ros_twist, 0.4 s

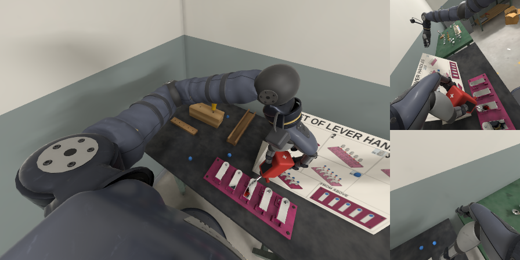R 618 -614 1127, 38 57 -73, 70 -69 -17, 96, tips 15 -12 123, 21 106 124, 4 106 125, -13 107 122, -28 104 102. L 374 -62 1123, -2 0 -100, -21 98 1, 35, tips 26 -20 124, 22 -73 125, 5 -67 124, -10 -43 56, -22 -42 51. Base. Head 35 52. Camera 113 42 1458, 50 35 -79, 57 -82 0

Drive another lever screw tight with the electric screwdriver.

right_twist: {linear: {x: 0.000, y: 0.000, z: 0.000}, angular: {x: 0.00, y: 0.00, z: 0.00}}
right_gripper: {position: 0.096}
right_thumb: {thumb_x: 0.000, thumb_y: 0.000, thumb_z: 0.000}
right_index: {index_x: 0.000, index_y: 0.000, index_z: 0.000}
right_middle: {middle_x: 0.000, middle_y: 0.000, middle_z: 0.000}
right_ring: {ring_x: 0.000, ring_y: 0.000, ring_z: 0.000}
right_little: {little_x: 0.000, little_y: 0.000, little_z: 0.000}
left_twist: {linear: {x: 0.001, y: 0.004, z: 0.002}, angular: {x: 0.00, y: 0.00, z: 0.43}}
left_gripper: {position: 0.021}
left_thumb: {thumb_x: -0.014, thumb_y: -0.001, thumb_z: -0.001}
left_index: {index_x: 0.000, index_y: 0.000, index_z: 0.000}
left_middle: {middle_x: 0.000, middle_y: 0.000, middle_z: 0.000}
left_ring: {ring_x: 0.000, ring_y: 0.000, ring_z: 0.000}
left_little: {little_x: 0.000, little_y: 0.000, little_z: 0.000}
cmd_vel: {linear: {x: 0.000, y: 0.000}, angular: {z: 0.000}}
head: {pan: 0.00, tilt: 0.00}
